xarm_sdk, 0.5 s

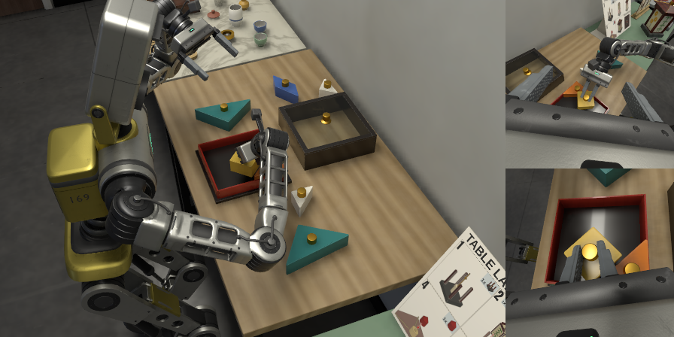R 359 114 111, -25 67 -70, 94 35 0, 24. L 318 191 364, 57 -66 -48, -77 -64 -5, 110. Base. Camera 170 -1044 1192, 13 70 -70, 98 -22 -4
right.set_servo_cartesian([359.1, 114.5, 111.1, 179.8, -45.5, 110.4])
right.set_gripper_position(183)
left.set_servo_cartesian([318.0, 191.2, 364.2, -174.7, -61.0, -55.1])
left.set_gripper_position(850)
base.move(0.0, 0.0, 0.0)

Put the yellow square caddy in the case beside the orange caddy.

right.set_servo_cartesian([361.2, 112.1, 78.3, 179.8, -45.5, 110.3])
right.set_gripper_position(74)
left.set_servo_cartesian([318.0, 191.1, 364.2, -174.6, -61.0, -55.1])
base.move(-0.1, 0.0, 0.0)
